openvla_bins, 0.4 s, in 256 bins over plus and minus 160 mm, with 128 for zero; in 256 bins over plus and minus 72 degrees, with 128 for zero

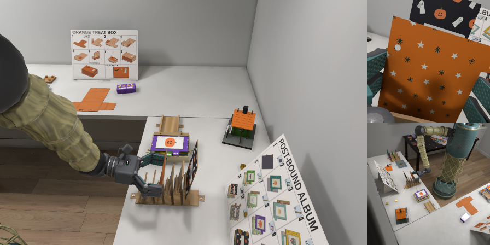R -64 168 775, 98 19 9, -5 63 -78, 109. Base. Camera 1603, -1 -78 -63

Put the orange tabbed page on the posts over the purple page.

137 68 112 129 123 136 226 128 128 128
